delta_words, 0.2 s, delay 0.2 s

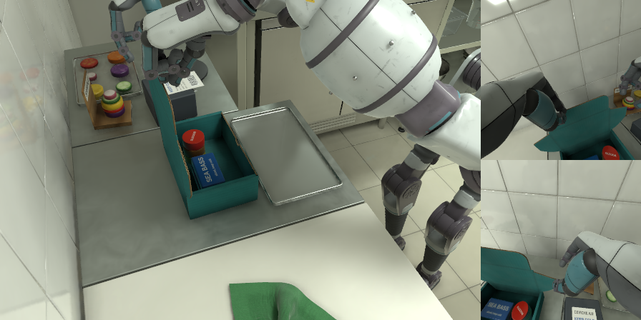R -214 439 770, 11 88 -46, -97 0 -24, 20, tips 21 30 153, 23 86 155, 9 55 92. L -124 370 568, -26 95 18, 92 18 36, 0, tips 20 -46 152, 27 -62 154, 9 -54 86. Base. Camera 670, -1 71 71, 100 1 0

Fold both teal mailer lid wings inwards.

R right 0 close 7t500504499i500496499m499500500 L right 22 down 8 away 8 tipnear 1 tipleft 2 open 1t500498499i500499499m500500500 B500500500
